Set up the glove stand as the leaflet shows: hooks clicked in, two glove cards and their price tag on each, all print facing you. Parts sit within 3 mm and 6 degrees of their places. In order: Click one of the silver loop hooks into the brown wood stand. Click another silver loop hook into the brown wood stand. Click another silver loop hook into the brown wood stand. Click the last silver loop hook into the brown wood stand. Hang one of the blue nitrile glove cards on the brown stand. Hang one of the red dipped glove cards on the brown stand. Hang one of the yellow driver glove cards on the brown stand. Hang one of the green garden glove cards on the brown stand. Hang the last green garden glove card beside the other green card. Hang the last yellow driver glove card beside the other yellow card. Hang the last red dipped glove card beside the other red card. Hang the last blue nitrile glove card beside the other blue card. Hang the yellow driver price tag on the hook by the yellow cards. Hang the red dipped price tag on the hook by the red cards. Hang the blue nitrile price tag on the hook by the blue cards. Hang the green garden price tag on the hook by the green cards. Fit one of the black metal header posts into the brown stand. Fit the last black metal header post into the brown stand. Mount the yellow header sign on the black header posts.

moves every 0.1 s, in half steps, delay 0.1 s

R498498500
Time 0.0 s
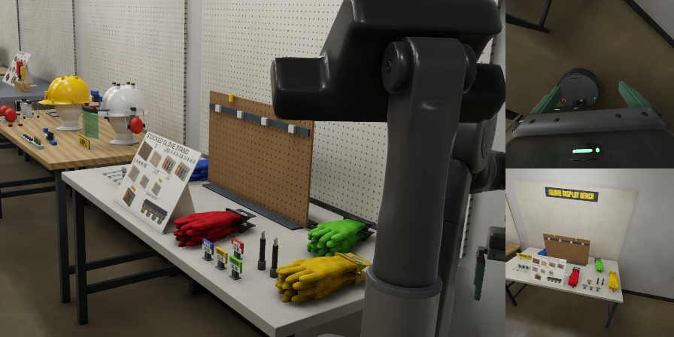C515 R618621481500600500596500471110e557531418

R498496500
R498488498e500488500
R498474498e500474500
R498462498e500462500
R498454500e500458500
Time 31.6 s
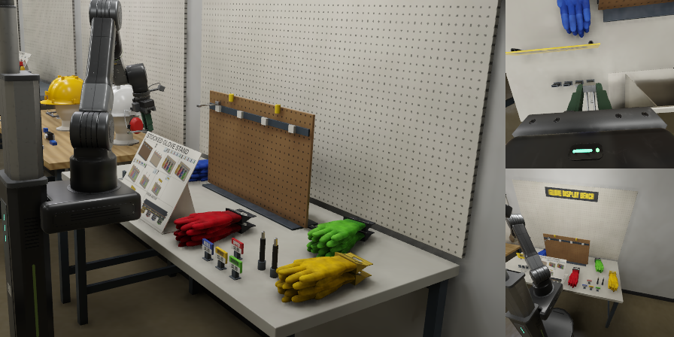C515 R398617833517598512558500419023e374506754

R571422461499500502500
R575426462
R581432464
R585436462
R590444462497500501500
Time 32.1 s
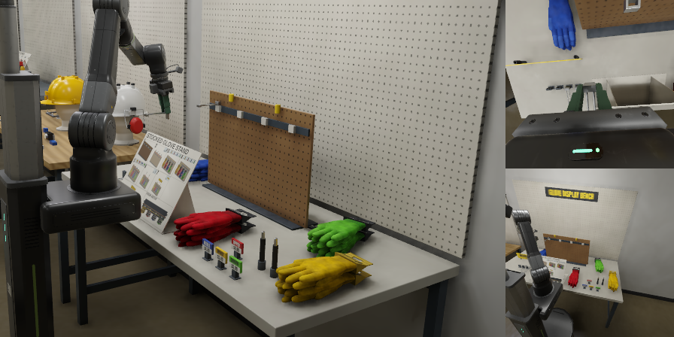C515 R417597823516598512558500419023e382497739

R594450463
R597458465
R599464466500500500500
R602470469
R605476471
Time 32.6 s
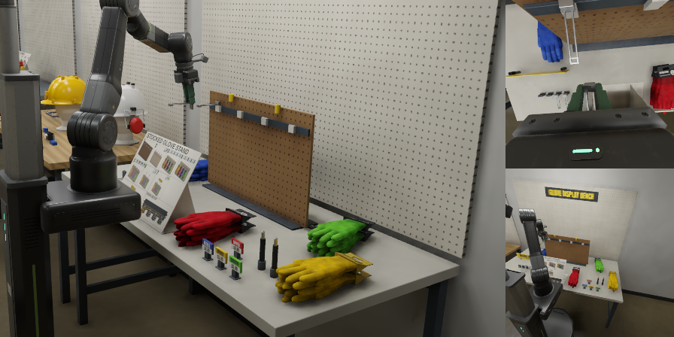C515 R443586813515598511558500419023e391494732

R607480472499500502500
R606482474
R606484477
R606486481498502499500
R596494489
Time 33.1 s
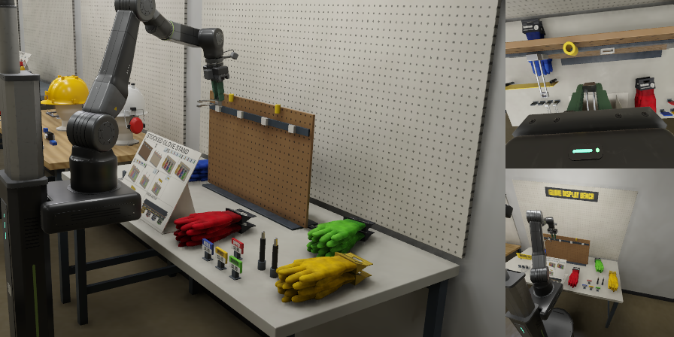C515 R471581806514598511558500419023e403497733

R580502497
R555506504
R535508510
R514504507
R503502502
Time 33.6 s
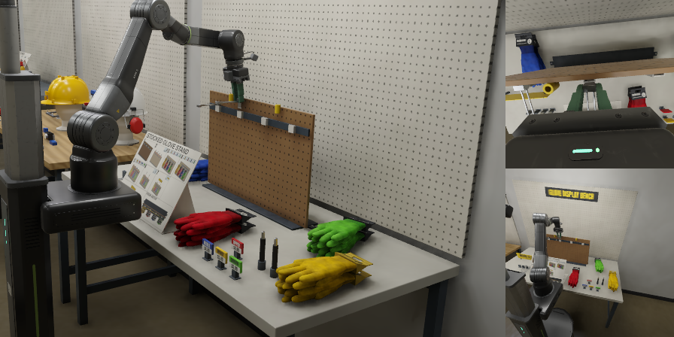C515 R488583807514598510558500418023e413504739

hold
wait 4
R498496496
hold
hold
R498498499
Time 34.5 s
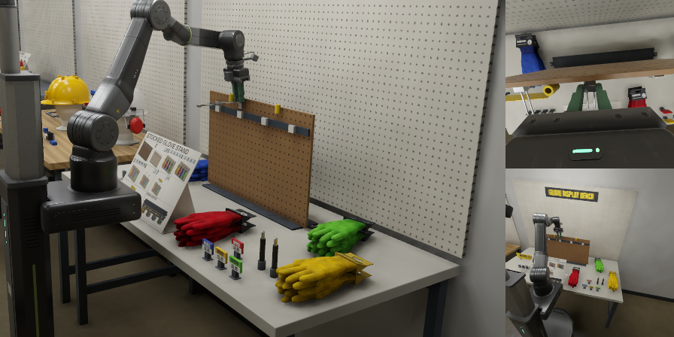C515 R488583807514598510558500418023e414504739

hold
R499500497
R499504497
R501508498499500502500
R501510498
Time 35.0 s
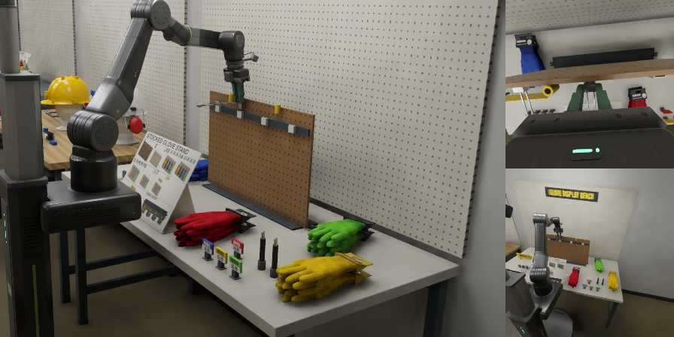C515 R488583807514598510558500418023e414504739

R499510497
R498510496
R498510496
R499510497
R499510497
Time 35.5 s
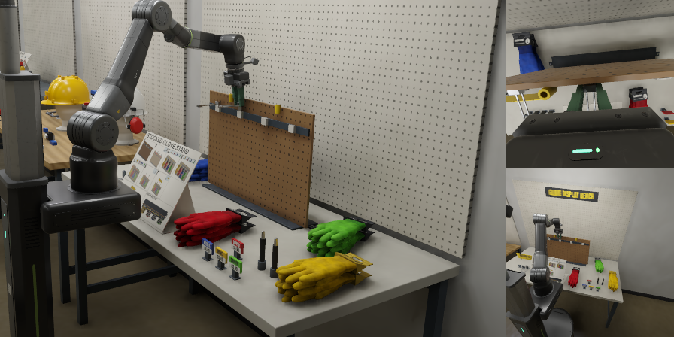C515 R488587807514599510558500418023e415505740

R499510497
R499510497
R499510497
R499510497
R499510497
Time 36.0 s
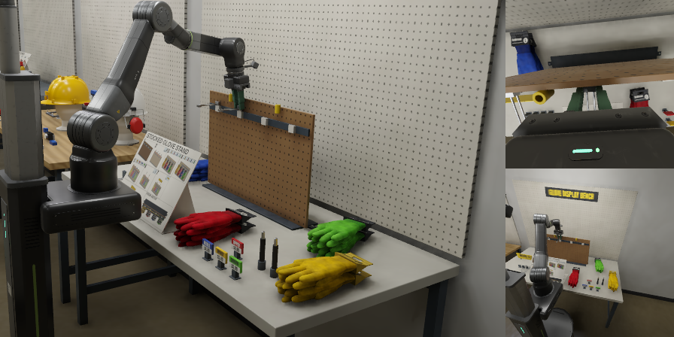C515 R488590807514599509558500418023e415505741

R499510497
R499512497
R499516497
R499520497
R499522497
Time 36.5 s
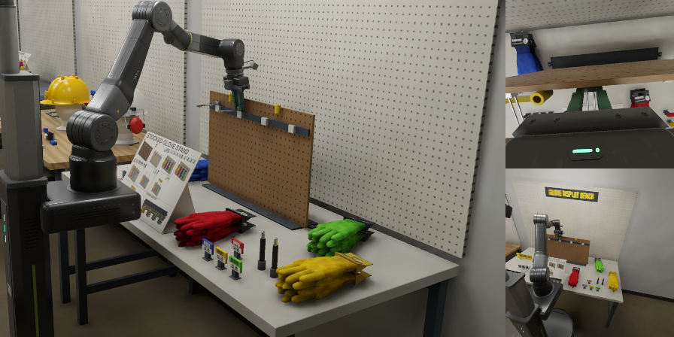C515 R488591807515598510558500419023e415506741

R499522497
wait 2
R499510497
R499500497499500502519
R499498497
hold
R499496497
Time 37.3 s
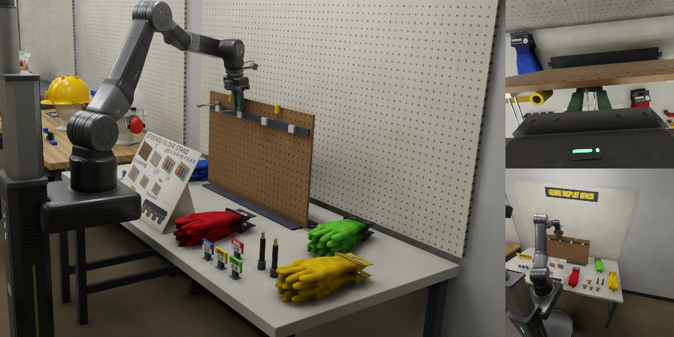C515 R488591807514598510558500419023e415505741

hold
hold
R496496495
R486488488
R470478479
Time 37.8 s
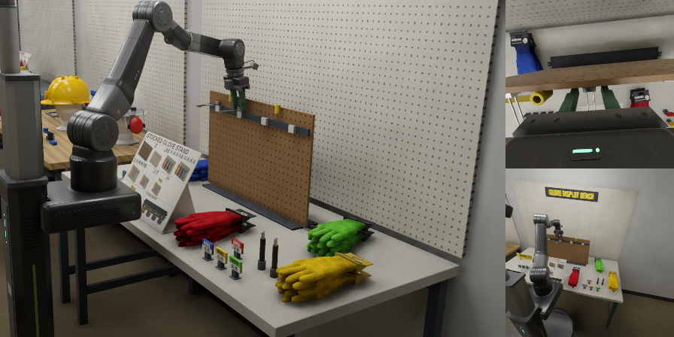C515 R488590807514599510558500418042e415505741

R445468474
R422464475
R404474487
R397490504
R396504520500500500500
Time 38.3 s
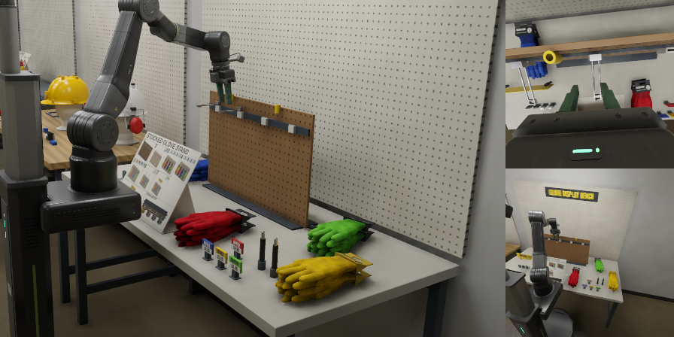C515 R472584803514598510558500419042e404497732

R397510529
R398518531
R401526534501500498500
R406532534
R408538534
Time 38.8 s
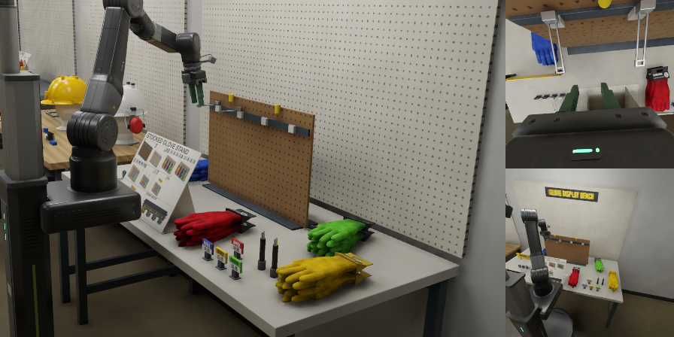C515 R445588811515598510558499418042e392494732

R412548532
R415556531503498499500
R417562528
R421566526
R425570524
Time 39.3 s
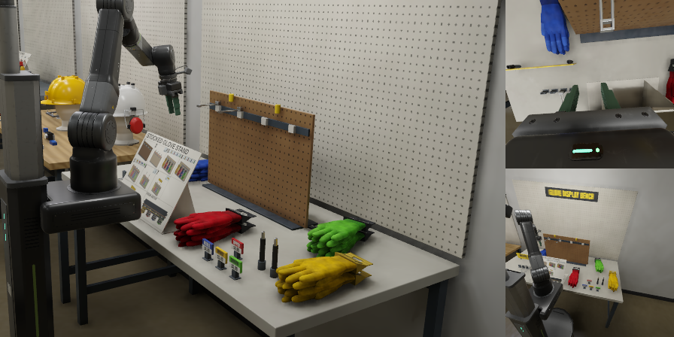C515 R422601821516598511558499419042e385497739

R428576523503500499500
R434578522
R436580522
R436582522
R436582522501500498500
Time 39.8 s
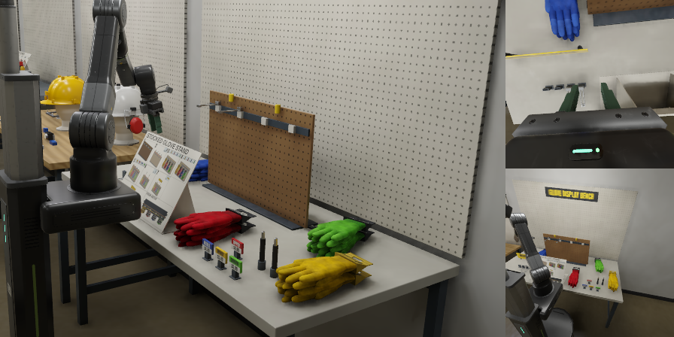C515 R403622828517598512558500419042e377505753

R436580522
R436582522503500499500
R439584521
R445584520
R455576515
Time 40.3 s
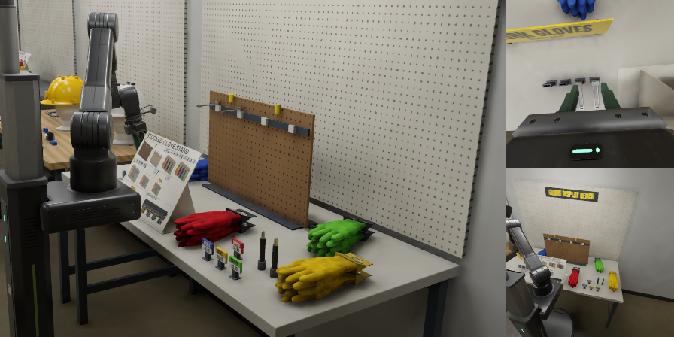C515 R386645835518598512558499418042e368518767

R466566510
R479550505
R492536502
R498518499
hold
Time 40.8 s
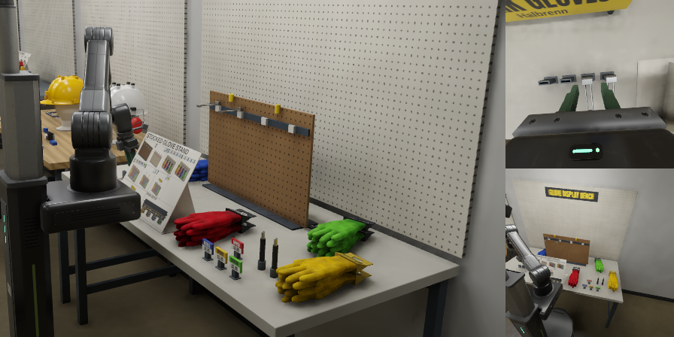C515 R379661838518598513558500419042e362529776

hold
R502508501501500498500
R501520506
R502530508
R503532507
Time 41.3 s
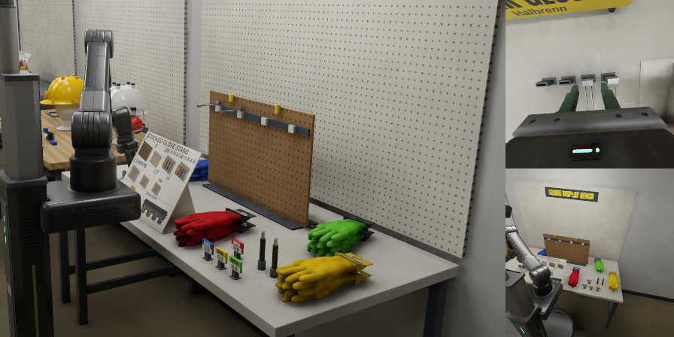C515 R379664839519597513558500419042e362532778

R501528503
R501520498
R499510497
hold
hold
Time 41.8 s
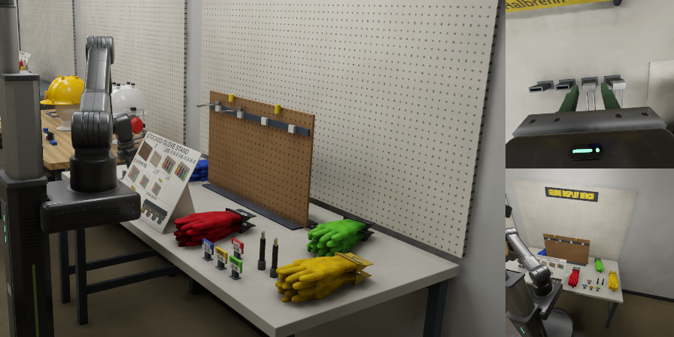C515 R379671840519597513558500418042e362537781

R501498498500500500460
R501498498500500500460
R501498498500500500460
R499498497500500500464
hold
hold
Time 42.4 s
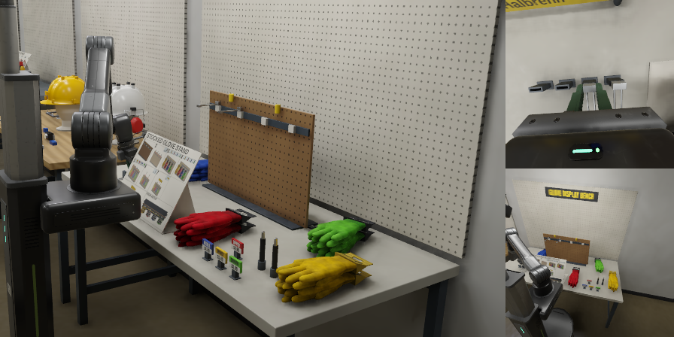C515 R379671840519597513558500418023e362537781

R499496497
R499480497
R501456498
R501426498
R503406495
R507392493
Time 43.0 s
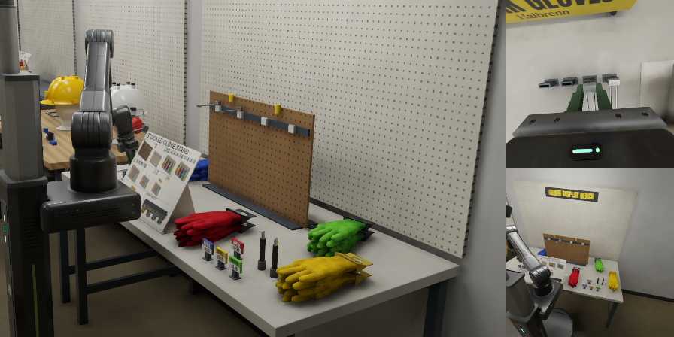C515 R379660840519597513558500419023e362531777

R514390490
R520392485
R528396478
R535398471
R543402466
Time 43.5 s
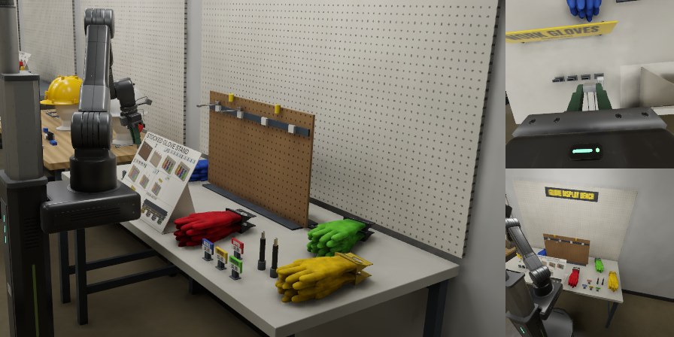C515 R384631836519597513558500419023e367513762

R550410459499500502500
R556418454
R561424450
R567428446
R569430446
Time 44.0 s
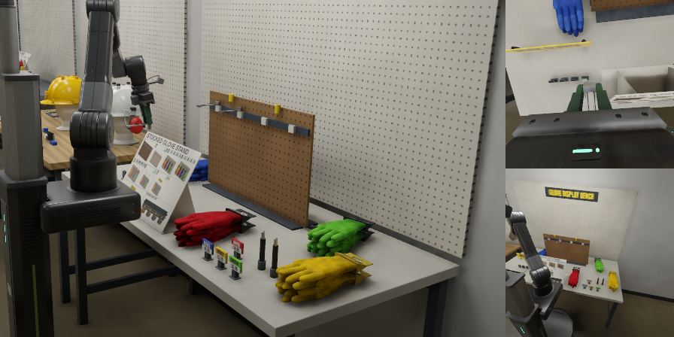C515 R398609824518598513558500419023e374499744

R570432444497500501500
R571434447
R575436448
R578440447
R583444448499502502500
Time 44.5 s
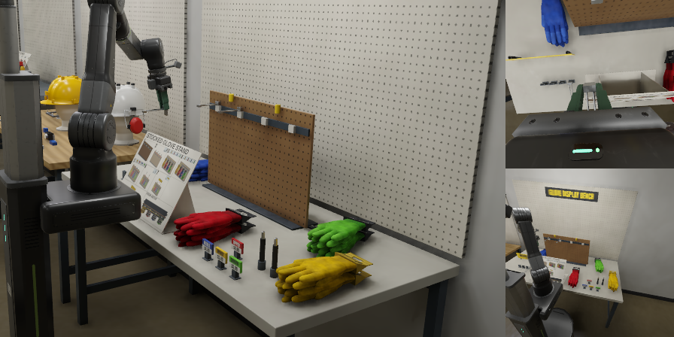C515 R417591810517598512558500419023e381491727

R586450450
R589458450
R593464450498500499500
R595470451
R596478453
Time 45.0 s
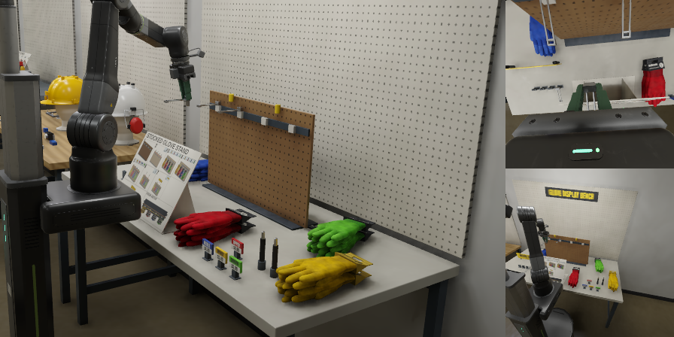C515 R441580796516598511558500419023e386489716

R598484454499500502500
R601490456
R603496460
R602502461
R602502461498500499500
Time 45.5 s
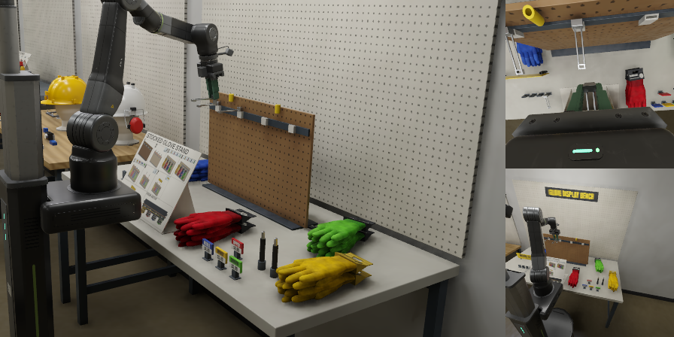C515 R468577785515598511558501419023e395490716

R604504463
R604504463
R603504467500500500500
R600506472
R590510482
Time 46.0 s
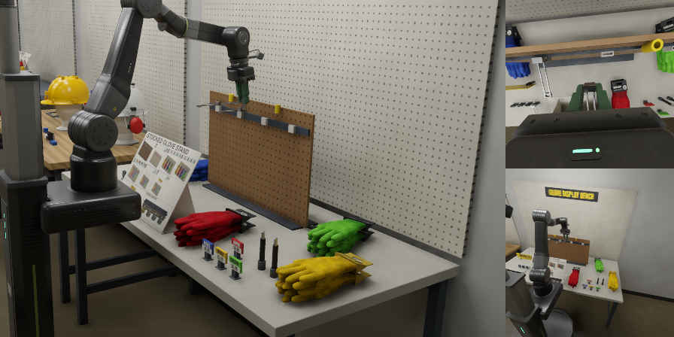C515 R495579775514598511558501419023e410495721

R576514492
R554514503
R535512510
R514504507
hold
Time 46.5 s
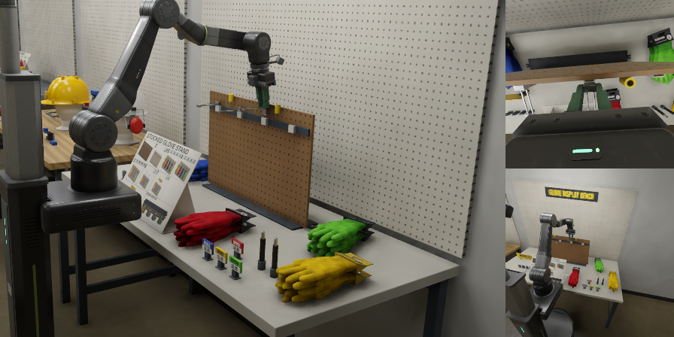C515 R511583774514598510558500419023e423502726

R498498499500500500500
hold
hold
R498502499
R498506499
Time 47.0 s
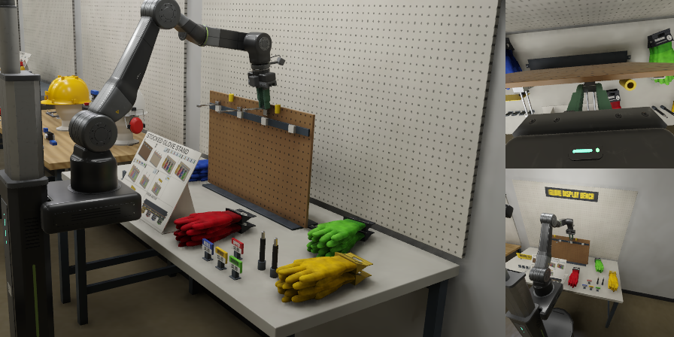C515 R512583775514598510558500419023e424502726

R498508499
R498508499
R498510499
R498510499
R498510499
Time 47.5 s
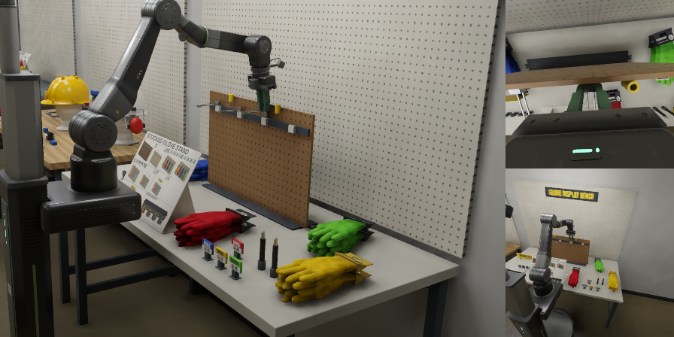C515 R512586775514598510558500419023e424503727

R498512499
R501514498
R499510497
R499510497
R501512498498500499500
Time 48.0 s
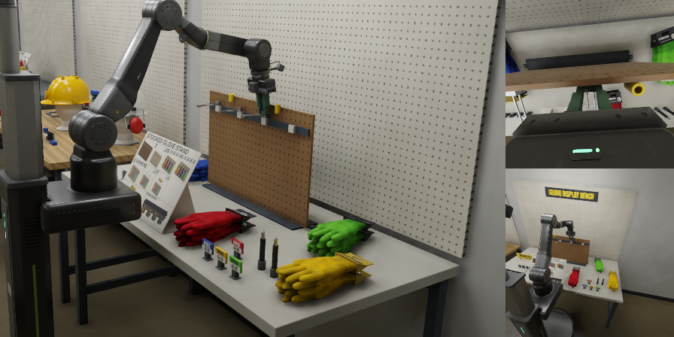C515 R512589775514598510558500419023e425503727

R501510498
R501510498
R501510498
R501514498
R501520498
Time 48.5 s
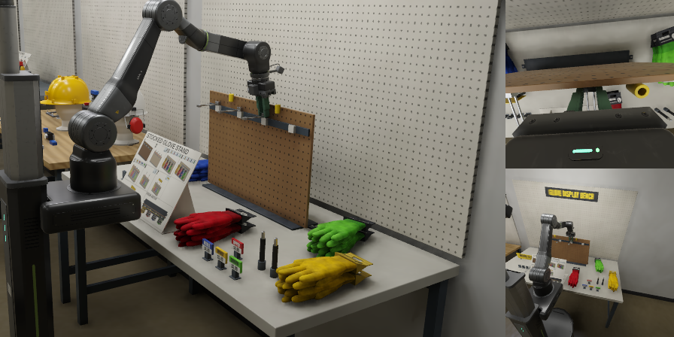C515 R512590775515598510558500419023e425504728

R501524498
hold
R501522498
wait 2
R501510498
R501500498499500502519
R501498498
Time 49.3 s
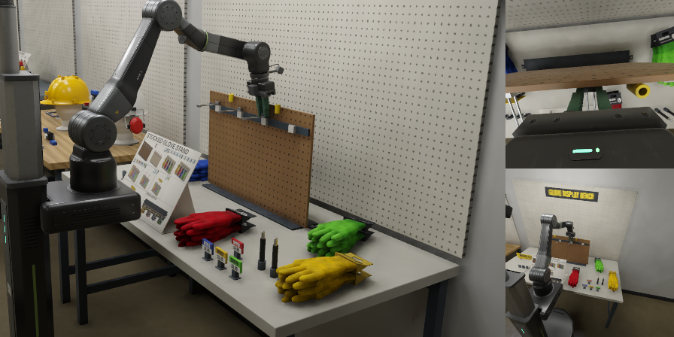C515 R511591775515598510558499419023e425504728

hold
hold
hold
hold
R495494497
